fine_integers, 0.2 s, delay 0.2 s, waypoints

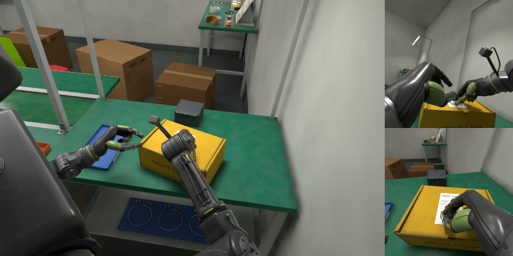R 479 187 127, -2 58 -82, 99 14 8, 3, tips 15 37 124, 23 56 126, 7 56 125, -10 40 66, -21 39 60. L 369 225 190, 79 -57 -24, -56 -48 -68, 4, tips 15 -33 124, 16 -61 125, 7 -43 74, -10 -40 66, -22 -39 60. Base. Camera 77 -323 716, 55 57 -62, 74 -67 4
47882,18687,12735,-17217,-20305,-6258,338,1503,3738,12434,2338,5589,12580,669,5562,12494,-985,3996,6624,-2095,3940,5951,36909,22485,18986,-18383,15516,-18799,423,1485,-3292,12439,1569,-6086,12544,664,-4344,7395,-1001,-4047,6581,-2159,-3879,5967,0,0,0

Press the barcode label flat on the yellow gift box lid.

47093,20812,13176,-17096,-20451,-6133,377,1503,3754,12430,2349,5615,12571,635,5607,12505,-994,3976,6640,-2148,3939,5955,36964,22553,18935,-18401,15478,-18835,370,1478,-3340,12450,1550,-6014,12537,662,-4347,7407,-1004,-4060,6538,-2135,-3873,5969,7,-8,-1
